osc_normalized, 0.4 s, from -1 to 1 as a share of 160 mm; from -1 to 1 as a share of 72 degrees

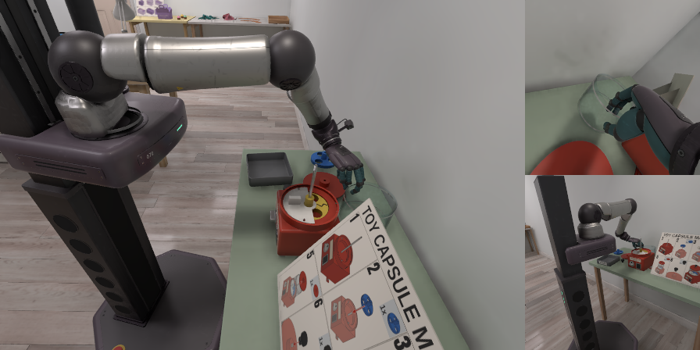R 602 247 794, 22 -24 -95, 62 -71 33, 20, tips 15 30 124, 24 64 125, 7 65 125, -10 41 62, -22 39 57. Base. Camera 454 -388 1293, -15 77 -61, 98 22 3

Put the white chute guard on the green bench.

[-0.007, -0.008, 0.403, 0.000, 0.000, 0.000, 0.55, 0.000, -0.009, 0.002, 0.000, 0.013, 0.005, -0.001, 0.011, 0.001, 0.000, -0.014, 0.010, 0.006, -0.007, 0.022, 0.000, 0.000, 0.000]
